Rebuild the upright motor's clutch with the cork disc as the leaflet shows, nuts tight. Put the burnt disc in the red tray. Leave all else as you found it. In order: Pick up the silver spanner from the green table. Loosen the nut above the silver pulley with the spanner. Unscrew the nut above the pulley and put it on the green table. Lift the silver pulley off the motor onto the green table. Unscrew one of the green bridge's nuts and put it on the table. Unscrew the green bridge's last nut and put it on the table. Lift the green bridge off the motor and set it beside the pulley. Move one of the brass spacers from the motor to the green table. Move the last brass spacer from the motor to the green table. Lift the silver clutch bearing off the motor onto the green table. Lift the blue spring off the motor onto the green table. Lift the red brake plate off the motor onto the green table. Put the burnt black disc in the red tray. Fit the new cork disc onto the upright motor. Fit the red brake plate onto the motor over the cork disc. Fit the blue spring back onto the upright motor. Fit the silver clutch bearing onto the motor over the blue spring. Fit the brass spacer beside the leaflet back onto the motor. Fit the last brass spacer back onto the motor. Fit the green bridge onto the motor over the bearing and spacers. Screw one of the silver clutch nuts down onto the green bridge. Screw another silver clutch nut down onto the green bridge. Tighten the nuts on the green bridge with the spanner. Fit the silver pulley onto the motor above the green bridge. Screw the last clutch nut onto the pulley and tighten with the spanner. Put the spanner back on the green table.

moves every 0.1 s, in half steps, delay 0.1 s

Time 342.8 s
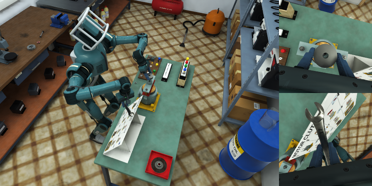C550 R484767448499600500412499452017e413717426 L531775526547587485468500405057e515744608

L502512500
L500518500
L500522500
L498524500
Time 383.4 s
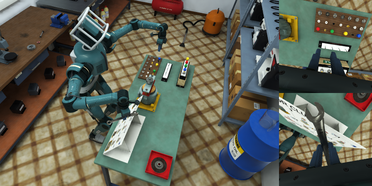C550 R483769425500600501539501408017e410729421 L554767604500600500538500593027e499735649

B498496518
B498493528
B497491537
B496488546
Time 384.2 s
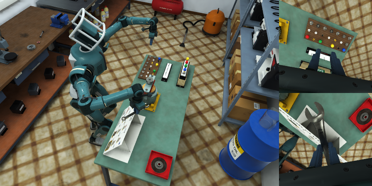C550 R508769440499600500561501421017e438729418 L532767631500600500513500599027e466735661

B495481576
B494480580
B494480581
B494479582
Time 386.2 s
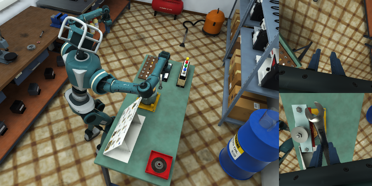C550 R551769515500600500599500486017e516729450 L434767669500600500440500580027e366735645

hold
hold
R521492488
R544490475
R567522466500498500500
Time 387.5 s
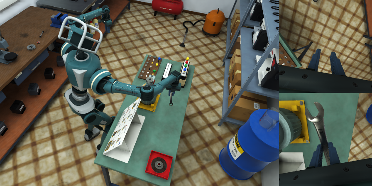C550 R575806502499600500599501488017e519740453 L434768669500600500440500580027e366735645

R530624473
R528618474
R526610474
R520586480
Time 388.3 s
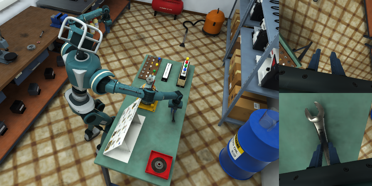C550 R585847493500600500599500488017e523759465 L434767669500600500440500580027e367735645

hold
hold
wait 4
R502500499
hold
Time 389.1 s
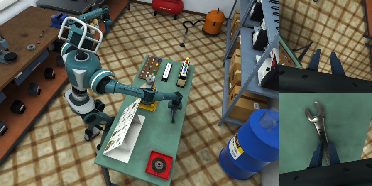C550 R585849493500600499599500488017e523761466 L434767669500600500440500580027e367735645

hold
hold
R500500500500500500511
hold
hold
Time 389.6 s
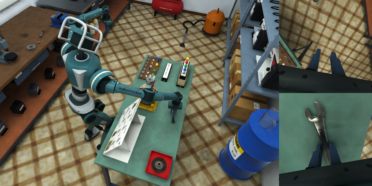C550 R585849493500600500599500488024e523761466 L434767669500600500440500580027e367735645

hold
R498490501
R498470501
R489442508
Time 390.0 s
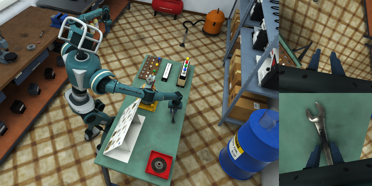C550 R585848493500600500599500488028e523760466 L434767669500600500440500580027e367735645

R468416521501502502500e492438454
R451396531e484436445
R443392534500500500500e481444447
R442394532
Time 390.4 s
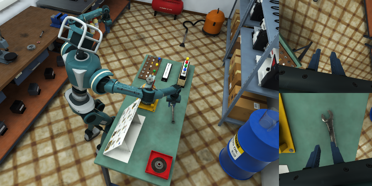C550 R578829498500600500599500487028e522749457 L434767669500600500440500580027e367735645

R442400529
R455418523
R470440517
R483464510
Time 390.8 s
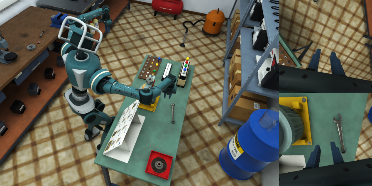C550 R566808504501600500599500488028e517741448 L434767669500600500440500580027e367735645

R492486506
hold
hold
hold
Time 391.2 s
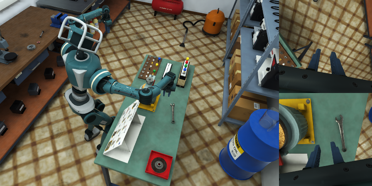C550 R565807504500600500599500488028e517741448 L434767669500600500440500580027e367735645

R500500500
hold
hold
hold
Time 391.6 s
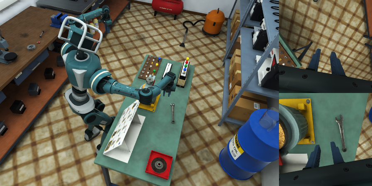C550 R565807504500600500599500488028e517741448 L434767669500600500440500580027e367735645

hold
hold
hold
hold
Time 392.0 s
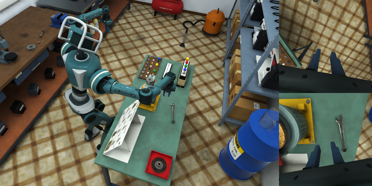C550 R565807504500600500599500488028e517741448 L434767669500600500440500580027e367735645

done
